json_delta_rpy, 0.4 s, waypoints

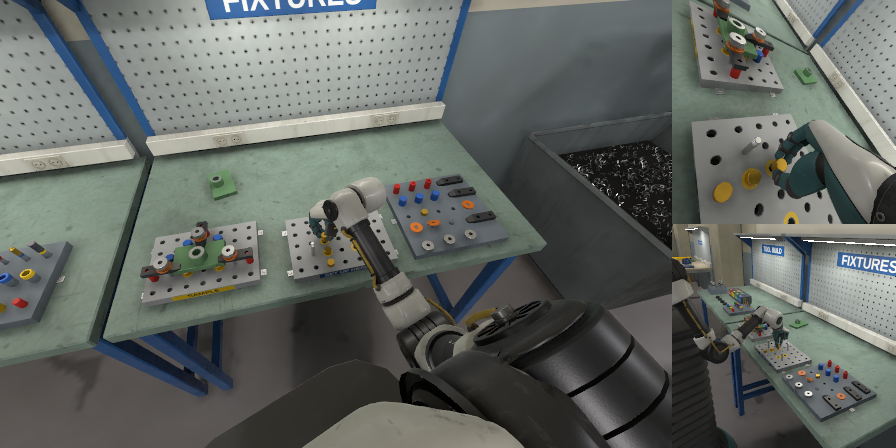R 492 -255 913, 0 0 -100, 90 43 0, 13, tips 15 32 124, 23 60 125, 6 60 125, -10 43 56, -22 42 51. Base. Head -30 50. Camera 59 -42 1535, 56 -32 -77, -50 -87 0

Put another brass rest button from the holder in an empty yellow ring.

{"arm": {"position": {"x": -0.4, "y": 0.8, "z": -14.3}, "grip": 0.00, "thumb": {"thumb_x": 0.2, "thumb_y": 9.4, "thumb_z": -2.8}, "index": {"index_x": -0.9, "index_y": -4.4, "index_z": -1.3}, "middle": {"middle_x": -0.1, "middle_y": -5.3, "middle_z": -2.1}, "ring": {"ring_x": -0.4, "ring_y": -0.5, "ring_z": 0.3}, "little": {"little_x": 0.6, "little_y": -0.5, "little_z": 0.3}}}
